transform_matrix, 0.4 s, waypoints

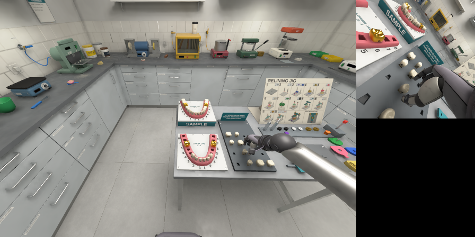R 484 -345 50, 0 0 -100, 100 0 0, 28, tips 13 12 105, 13 67 105, 6 36 62, -8 34 55. Base. Camera 134 -1 567, 74 1 -67, 2 -100 0
matrix: 0.002 1.000 -0.001 0.484 1.000 -0.002 0.000 -0.345 0.000 -0.001 -1.000 0.050; gripper: 0.028; thumb: 0.013 0.012 0.105; index: 0.013 0.067 0.105; middle: 0.006 0.036 0.062; ring: -0.008 0.034 0.055
base: 0.000 0.000 0.000

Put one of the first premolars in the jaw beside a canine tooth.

matrix: -0.005 1.000 -0.001 0.484 1.000 0.005 -0.003 -0.345 -0.003 -0.001 -1.000 0.032; gripper: 0.020; thumb: 0.013 0.017 0.104; index: 0.013 0.062 0.105
